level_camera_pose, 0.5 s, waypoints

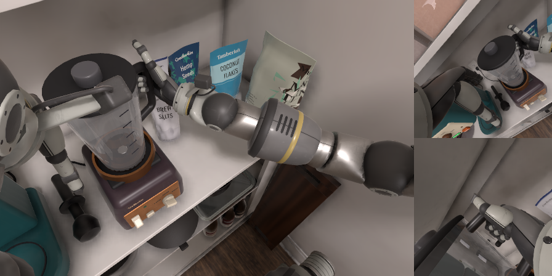R -162 324 359, -94 -15 -31, -31 -4 95, 0, tips 68 67 60, 17 35 54, 4 35 54, -8 32 50, -22 32 83. L -169 254 155, 0 100 0, 61 0 -79, 81, tips 13 10 103, 18 -89 104, 3 -89 105, -11 -90 102, -24 -88 86. Camera 652, 1 82 58, 100 -1 0
R460581340406485469469496595000t500500500i500500500m500500500r500500500l500500500 L458563289500600500561500421081t500500500i500500500m500500500r500500500l500500500

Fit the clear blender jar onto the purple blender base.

R459582340i500502497m500502497r500503498
